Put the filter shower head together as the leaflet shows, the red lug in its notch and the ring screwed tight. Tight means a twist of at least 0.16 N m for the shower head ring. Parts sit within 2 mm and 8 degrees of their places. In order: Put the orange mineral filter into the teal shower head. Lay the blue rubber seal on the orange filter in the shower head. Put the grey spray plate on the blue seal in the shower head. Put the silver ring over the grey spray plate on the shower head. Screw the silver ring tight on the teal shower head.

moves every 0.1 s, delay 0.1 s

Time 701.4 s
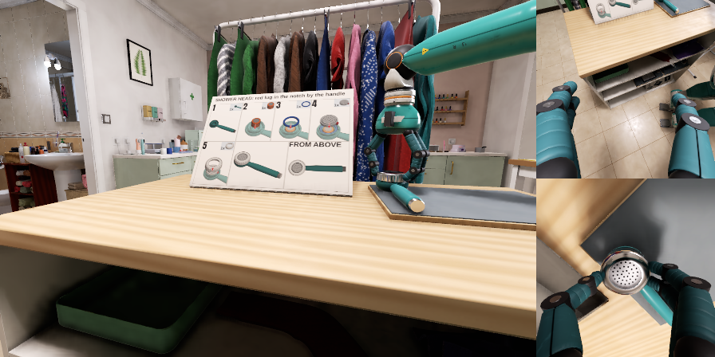C509 R572517383500600500553500415059t500460645i512538646m488536646e607458317 L394473266547565560575506434126t500575645i512426647m488426647e380481174 E455509

R500502500500556500500
R500502500499555501500
R500502500499555501500e499496500
R501502500500555500500
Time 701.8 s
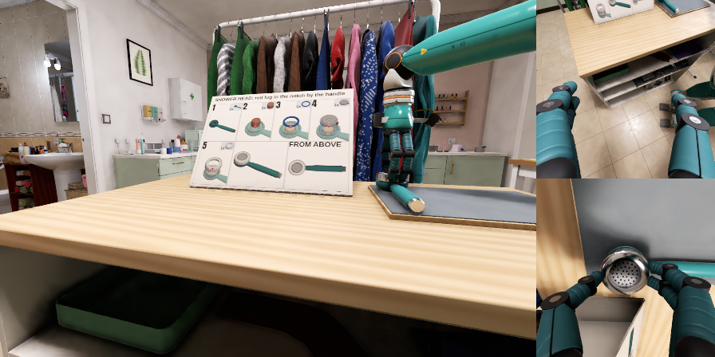C509 R572517383500600500462500408059t500460645i512538646m488536646e606457317 L395473266547565560575507434126t500575645i512426647m488426647e380481174 E455509

R501502499500555500500
R500502499499555500500
R500502500499555501500
R500502500500556501500e499496500
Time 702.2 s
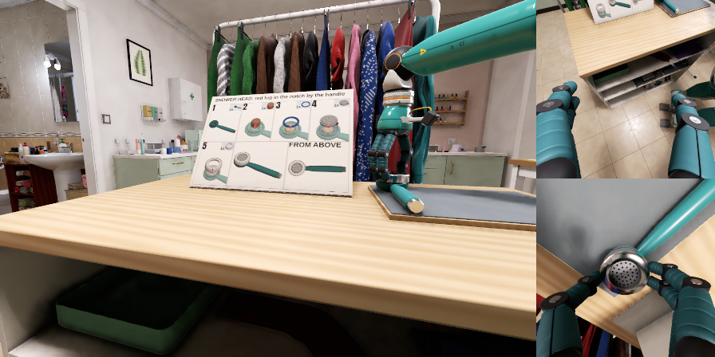C509 R574519383500600500409500458059t500460645i512537646m488536646e608458317 L396474267547565560575507434126t500575645i512426647m488426647e381483175 E455509

R500502499500555500500
R500502499499550500500
R500502500499545501500
R500502500500536501500
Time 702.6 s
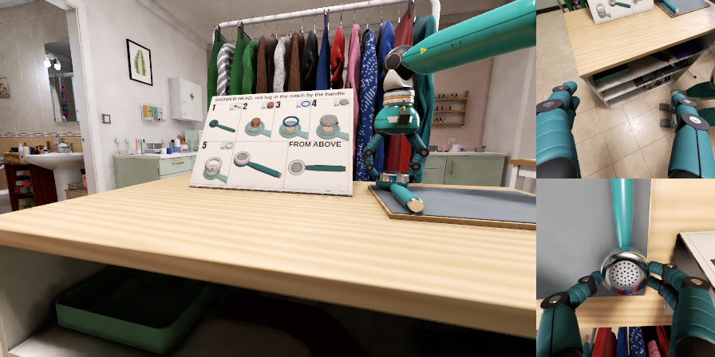C509 R573517383500600500409500542059t500460645i512538646m488536646e606455317 L394473266547565560575507434126t500575645i512426647m488426647e380481174 E455509

R499501500500527500500
R499501500500517500500
R499501500500509501500
R499500500500504501500
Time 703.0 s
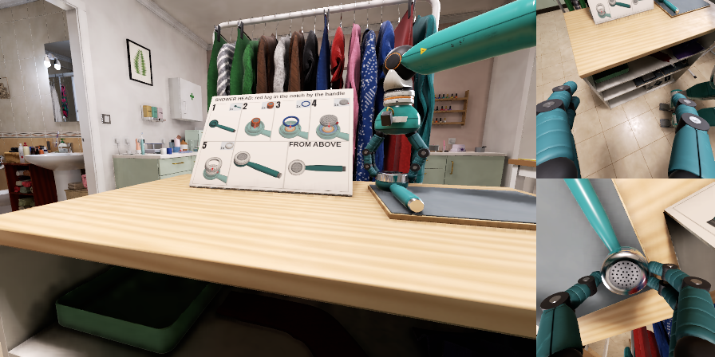C509 R573517383500600500424500565059t500460645i512538646m488536646e606455317 L394473266547565560575507434126t500575645i512426647m488426647e380481174 E455509

hold
hold
hold
R500500500500498500500t500517497i500487498m500487498
R500500500500497500500t500499500i500499500m500499500
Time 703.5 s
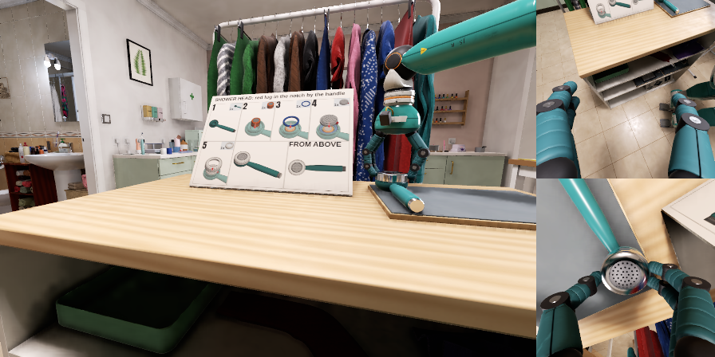C509 R572517383500600500426500567059t500460645i512538646m488536646e606455317 L394473266547565560575507434126t500575645i512426647m488426647e380481174 E455509

Rt500498500i500501500m500501500
R500500500501497500500t500498500i500503500m500503500
R501500499501488500500t500497500i500504500m500504500
R501499499500478500500t500496500i500505500m500507500
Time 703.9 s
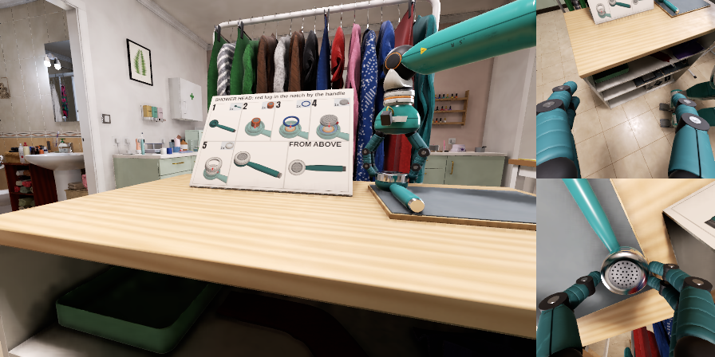C509 R572517383500600500423500564064t500457645i512540646m488538646e606455317 L394473266547565560575507434126t500575645i512426647m488426647e380481174 E455509

R500499500500466500500t500497500m500505500
R500500501500457500500t500499500e498498502
R500500500500450499500i500501500
R499500500501446499500
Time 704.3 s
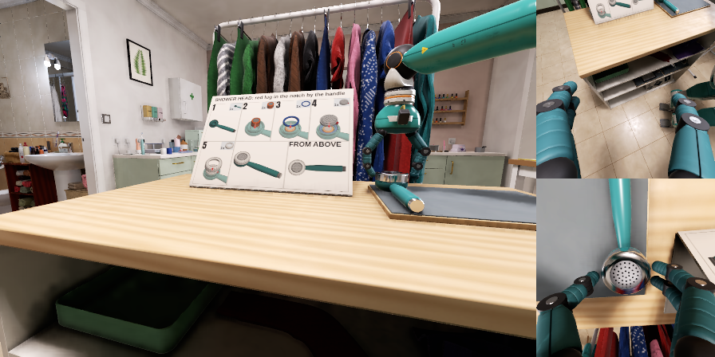C509 R573517383500600500402500520072t500454645i512544646m488543646e606456317 L394473266547565560575507434126t500575645i512426647m488426647e380481174 E455509

R499500500501445500500
R500500500500445500500
R500500500500445499500e499499501
R500500500500445499500
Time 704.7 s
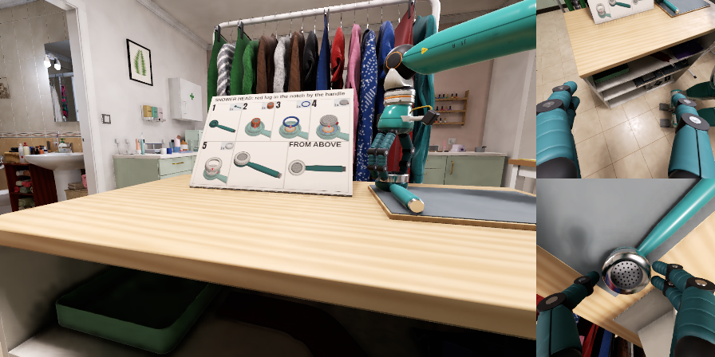C509 R572517383500600500419500441072t500454645i512544646m488544646e606457317 L394473266547565560575507434126t500575645i512426647m488426647e380481174 E455509

R499500499500444500500
R499500499500444500500
R500500499501444500500
R500500499501445499500e501500499
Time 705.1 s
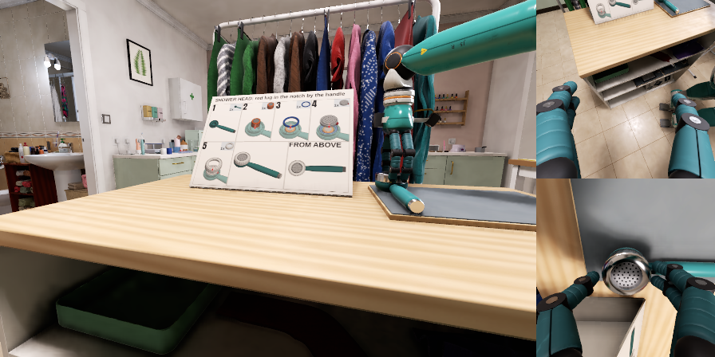C509 R574518383500600500491500400072t500454645i512544646m488544646e608459317 L396474267547565559575506434126t500575645i512426647m488426647e381483175 E455509

R500500499500445499500
R500500500500445500500
R501500500500444500500
R501500499501444499500
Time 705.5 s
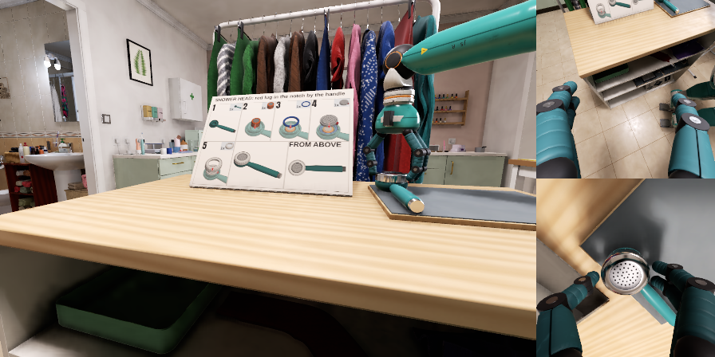C509 R572517383500600500569500427072t500454645i512544646m488544646e607458317 L394473266547565560575506434126t500575645i512426647m488426647e380481174 E455509

R501500499501445500500e501501500
R501500500500445500500
R501500501500449499500
R501500501500455500500
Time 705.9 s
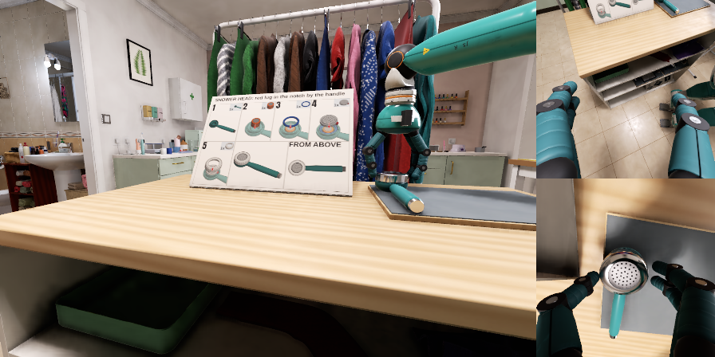C509 R573517382500600500600500504072t500454645i512544646m488544646e607459317 L394473266547565560575507434126t500575645i512426647m488426647e380481174 E455509

R501500500500464500500
R500500500500473500500
R500500500500483500500
R500500500500491500500
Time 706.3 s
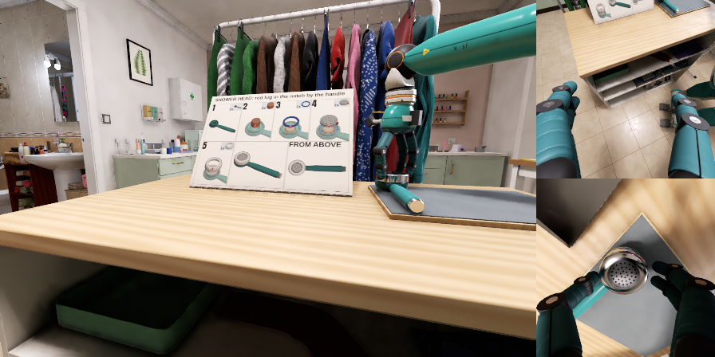C509 R573517383500600500582500557072t500454645i512544646m488544646e607460317 L394473266547565560575507434126t500575645i512426647m488426647e380481174 E455509

hold
hold
R499500500500501500500t500505500i500495500m500496500
R499500499500503500500m500495500
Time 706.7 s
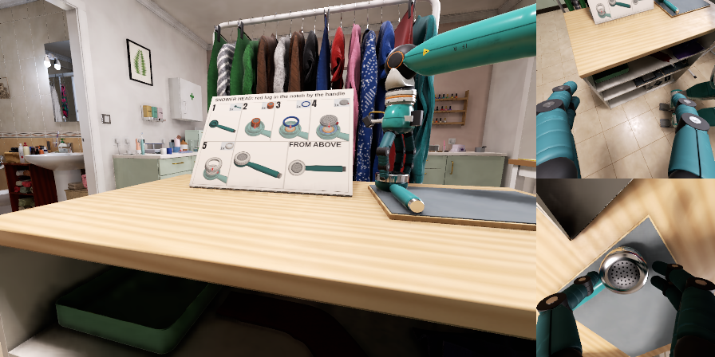C509 R573517383500600500578500563072t500454645i512544646m488544646e607460317 L394473266547565560575507434126t500575645i512426647m488426647e380481174 E455509

R499500499500504500500t500505500i500495500m500495500
R500500500500505500500t500500501i500495500m500495500
R500500500500512500500t500499500i500495500m500495500
R500500500500522500500i500500501m500495500e499495500
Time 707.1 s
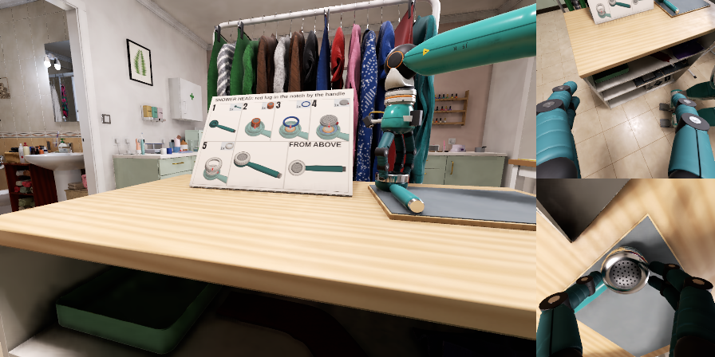C509 R572517382500600500581500559065t500458645i512540646m488539646e607460317 L394473266547565560575507434126t500575645i512426647m488426647e380481174 E455509

R500501500500534500500t500505500i500497500m500497500
R499501499500543500500t500519498i500488499m500489499
R499502499500549500500t500530494i500479496m500481496
R499503500500554501500t500532492i500476495m500477495
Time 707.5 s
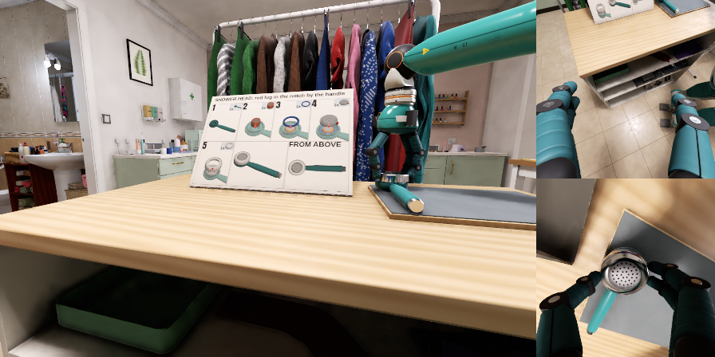C509 R572517382500600500600500505061t500459646i512538647m488537647e607459317 L394473266547565560575507434126t500575645i512426647m488426647e380481174 E455509

R500503500500556501500t500533491i500474494m500474494
R500503500499555501500t500532491i500473494e499496500
R500503500499555500500
R500503500499555500500i500474494
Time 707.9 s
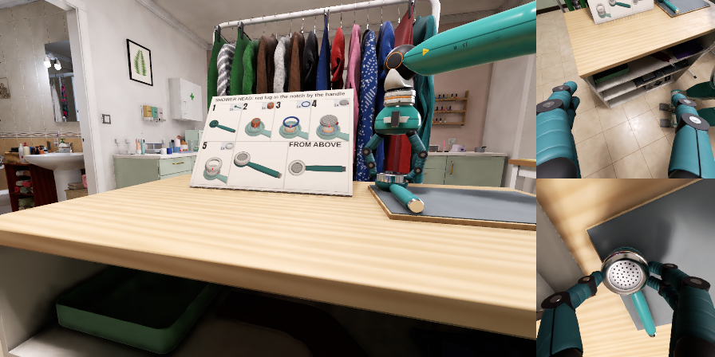C508 R572517382500600500577500437060t500460645i512538646m488536646e607458317 L394473266547565560575507434126t500575645i512426647m488426647e380481174 E455509

R500503500500555500500
R500503500500555500500
R500503500500555501500
R500503500500556501500e499496500
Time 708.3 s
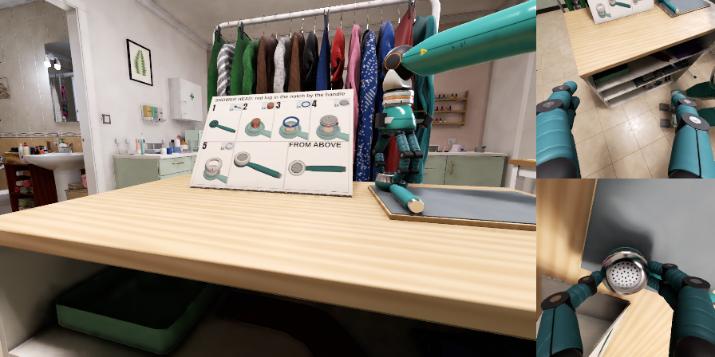C509 R572517382500600500504500400060t500460645i512537646m488536646e607458317 L394473266547565560575506434126t500575645i512426647m488426647e380481174 E455509

R500503500499556500500
R500503500499555500500
R500503500500555500500
R500503500500555501500
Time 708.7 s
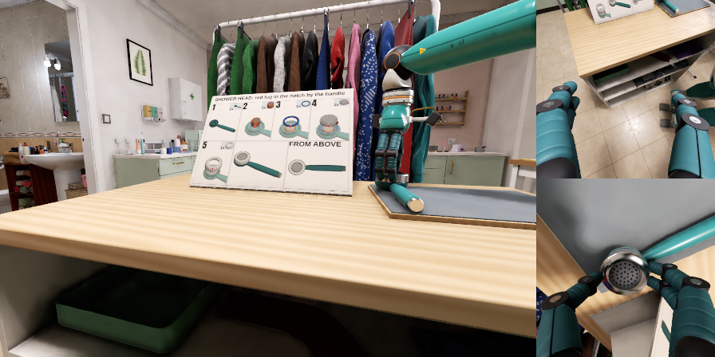C509 R572517383500600500428500431060t500460645i512537646m488536646e606456318 L394472266547565560575507434126t500575645i512426647m488426647e380481174 E455509

R501503500500555501500
R501503500499555500500e499496500
R500503500499551500500
R500503500500545501500
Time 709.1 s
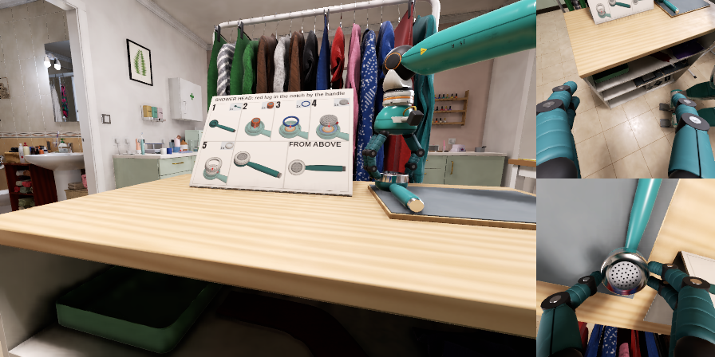C509 R572517383500600500400500508059t500460645i512537646m488536646e606456317 L394473266547565560575507434126t500575645i512426647m488426647e380481174 E455509

R500503500500536501500
R500502500500527500500
R500502500500517500500
R500501500500509501500
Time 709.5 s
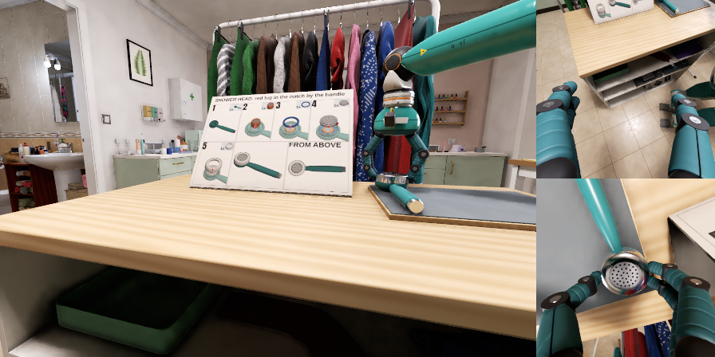C508 R572518383500600500420500560059t500460645i512537646m488536646e606456317 L394473266547565560575507434126t500575645i512426647m488426647e380481174 E455509

hold
R499501500500501500500
hold
hold
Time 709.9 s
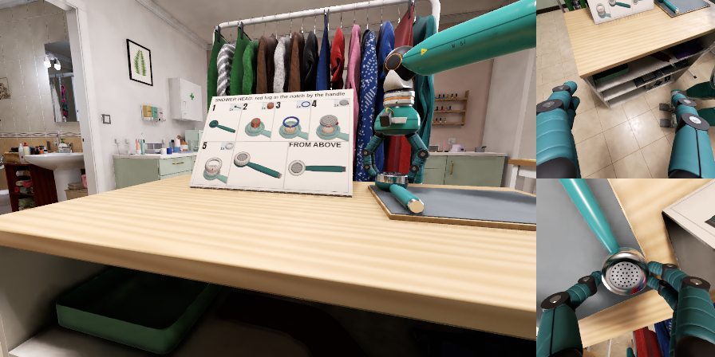C509 R572518383500600500425500567059t500460645i512537646m488536646e606456317 L395473266547565560575507434126t500575645i512426647m488426647e380481174 E455509

R500501500500498500500t500525494i500480496m500481496
R500500500500496500500t500509499i500493499m500493499
Rt500499500i500501500m500501500
R500500500500497501500t500498500i500502500m500502500
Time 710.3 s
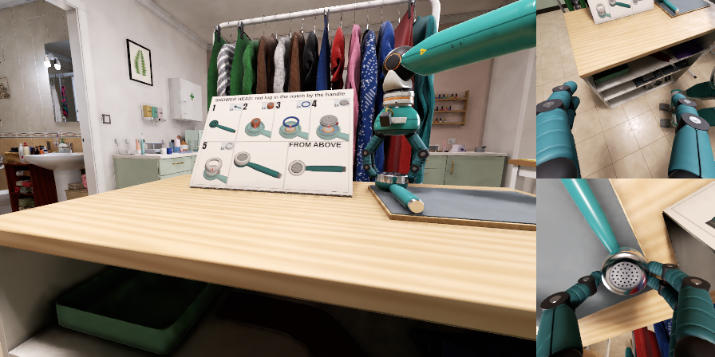C509 R572518383501600500424500565060t500460645i512538646m488536646e606456317 L394473266547565560575507434126t500575645i512426647m488426647e380481174 E455509

R500500500500489501500t500497500i500503500m500503500
R500500500500478500500t500496500i500504500m500504500
R500499500500467500500t500496500i500504500m500506500e500498499
R500499500501458500500t500498500
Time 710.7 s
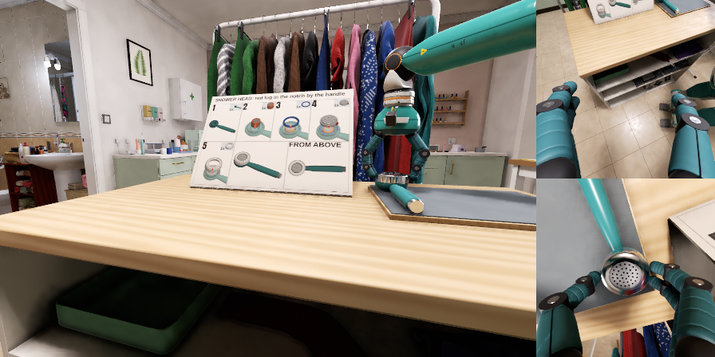C509 R572518383500600500413500550067t500456645i512541646m488540646e606456317 L394473266547565560575507434126t500575645i512426647m488426647e380481174 E455509

R500500500501452499500t500500501
R500501500500448499500t500501500m500501500
R499500500500447500500
R499500500500447500500
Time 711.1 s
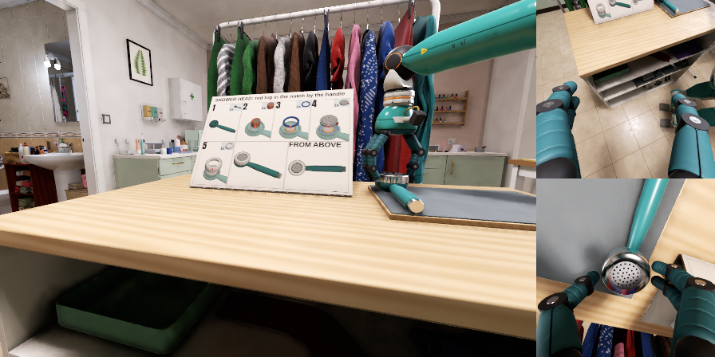C509 R572517383500600500402500481072t500454646i512544646m488544646e606456317 L394473266547565560575507434126t500575645i512426647m488426647e380481174 E455509

R500500499500446499500e500499499
R500500499501446499500
R499500500500446500500
R499500500500447500500
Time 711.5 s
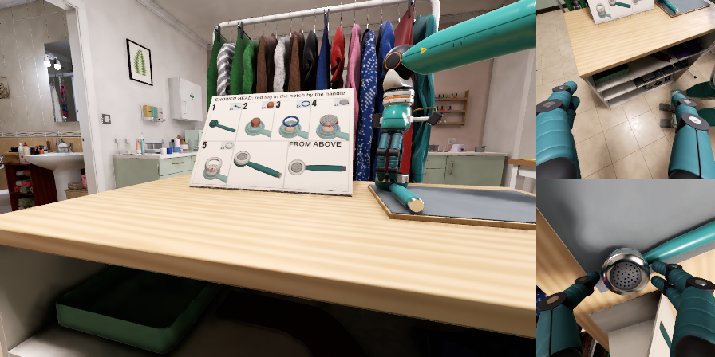C509 R572517383500600500456500410072t500455645i512544646m488544646e606457317 L394473266547565560575507434126t500575645i512426647m488426647e380481174 E455509

R500500499500447500500
R500500499500446499500
R500500500501446499500e500499500
R500500500501446500500
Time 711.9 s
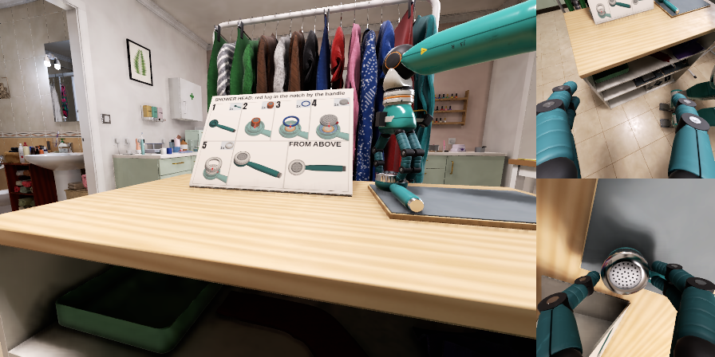C509 R572517383500600500536500407072t500455645i512544646m488544646e606457317 L394473266547565560575507434126t500575645i512426647m488426647e380481174 E455509

R500500499500447500500
R501500499500447500500
R501500500500446500500
R501500500500446499500e500500500
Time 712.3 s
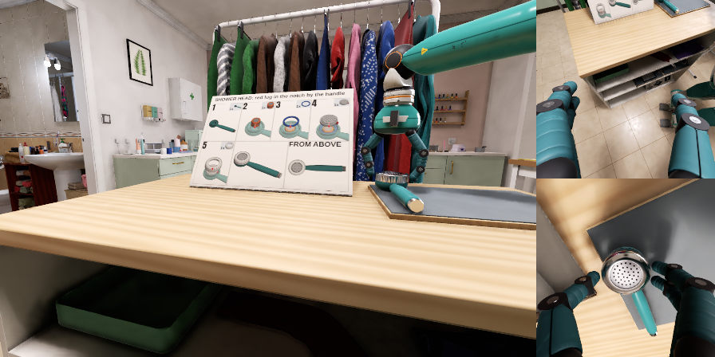C509 R572517382500600500588500453072t500455645i512544646m488544646e607458317 L394473266547565560575507434126t500575645i512426647m488426647e380481174 E455509

R501500500501447499500
R501500500501448500500
R501500500500451500500
R501500500500456500500
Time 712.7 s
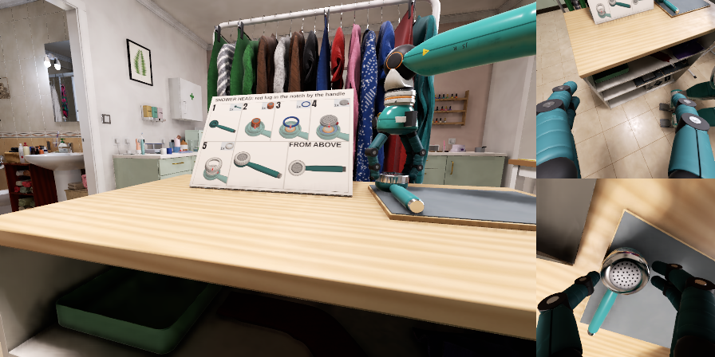C509 R572517382500600500591500541072t500455645i512544646m488544646e607460317 L395473266547565560575506434126t500575645i512426647m488426647e380481174 E455509

R501500501500465500500e500498499
R501500501500474499500
R500500500500483499500
R499500500500491500500
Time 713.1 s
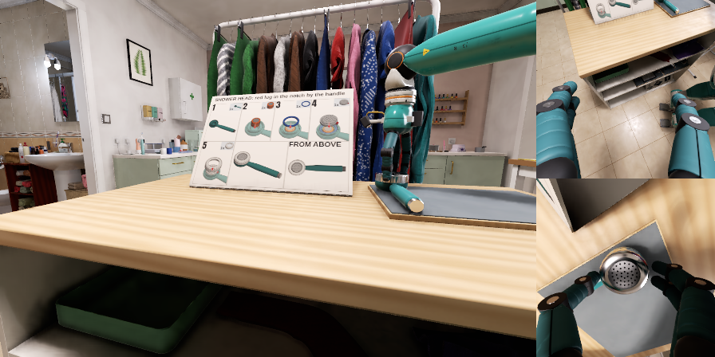C509 R573517383500600500564500577072t500455645i512544646m488544646e607459317 L394473266547565560575506434126t500575645i512426647m488426647e380481174 E455509

hold
hold
R500500500500501500500t500504500i500495500m500496500
R499500499500503500500t500505500m500495500
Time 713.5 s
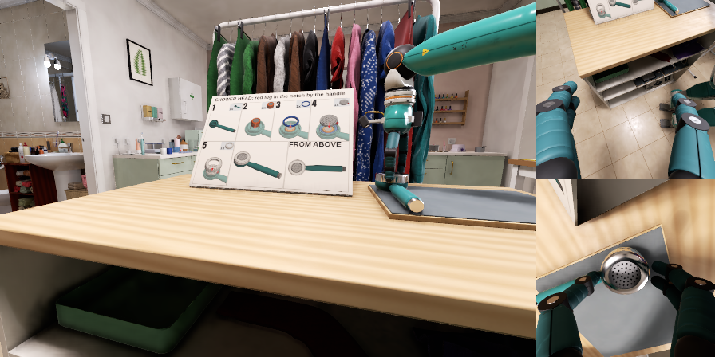C509 R572517383500600500558500582072t500455645i512544646m488544646e607459317 L394473266547565560575507434126t500575645i512426647m488426647e380481174 E455509

R499500499500504500500t500505500i500495500m500495500
R500500500500505500500t500505500i500495500m500495500
R500500500500512500500t500499500i500500501m500495500
R500500500500521500500m500495500
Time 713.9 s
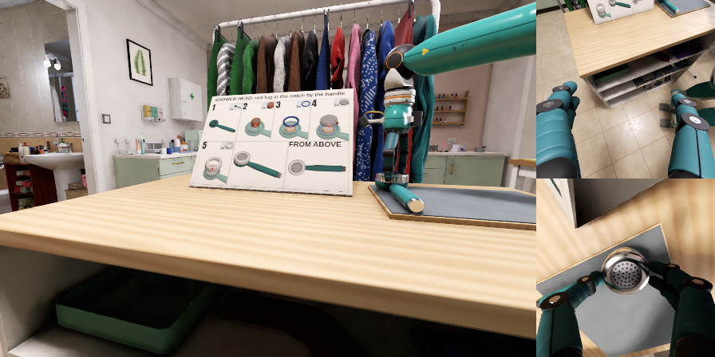C509 R572517382500600500562500578064t500459645i512540646m488540647e607459317 L394473266547565560575507434126t500575645i512426647m488426647e380481174 E455509

R500501500500532500500t500511498i500492499m500492499
R500501499500541501500t500525495i500482497m500484497
R499502499500547501500t500534491i500475495m500477495
R499502499499551500500e499496500
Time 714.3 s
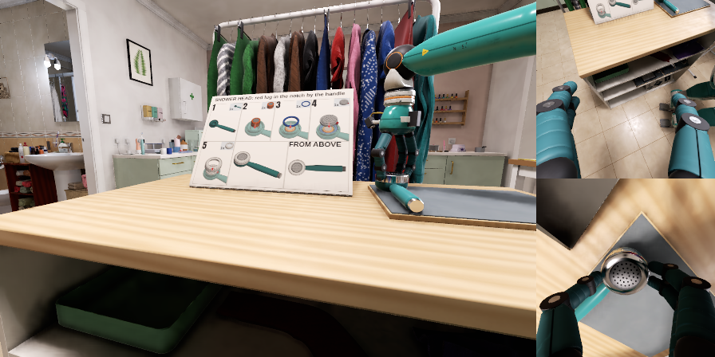C509 R572517382500600500594500534061t500460645i512539646m488537646e607460317 L394473266547565560575507434126t500575645i512426647m488426647e380481174 E455509

R500503500499553500500t500533491i500474495m500475495
R500503500500553501500t500532491
R500503499500553501500
R500503499499553501500
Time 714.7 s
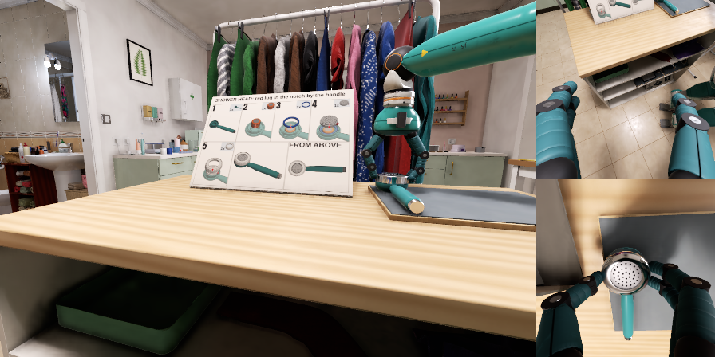C509 R574519382500600500593500464060t500461645i512539646m488537646e609460317 L396474266547565560575506434126t500575645i512426647m488426647e381483175 E455509

R499503499499553500500e499495499
R499503499500553500500
R499503499500552500500
R499503499500552501500
